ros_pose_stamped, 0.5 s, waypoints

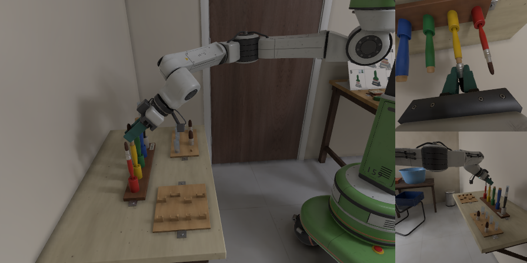R 1042 -219 174, 73 -27 -63, 35 94 0, 16. Camera 1158 489 526, -39 -80 -46, -89 46 -4
pose: {position: {x: 1.0420, y: -0.2192, z: 0.1737}, orientation: {x: 0.159, y: 0.889, z: -0.074, w: 0.424}}
gripper: {position: 0.0160}

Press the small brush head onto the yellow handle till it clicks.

pose: {position: {x: 1.0413, y: -0.2191, z: 0.1533}, orientation: {x: 0.159, y: 0.888, z: -0.073, w: 0.425}}
gripper: {position: 0.0000}
